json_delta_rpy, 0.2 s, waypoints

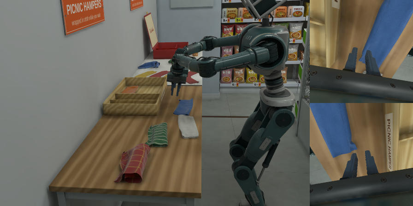R 524 -90 102, 14 1 -99, 99 1 14, 20. L 528 57 101, 14 0 -99, -99 0 -14, 20. Base. Camera 362 1897 706, 15 -93 -34, -99 -14 -4

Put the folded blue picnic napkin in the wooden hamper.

{"right": {"position": {"x": -23.4, "y": 23.5, "z": -22.9}, "rotation": {"roll": 0.0, "pitch": 3.5, "yaw": -0.3}}, "left": {"position": {"x": -20.2, "y": 23.4, "z": -23.1}, "rotation": {"roll": 0.1, "pitch": 3.5, "yaw": 0.0}}, "base": {"forward": 0.3, "left": -0.2, "turn_left": 0.0}}
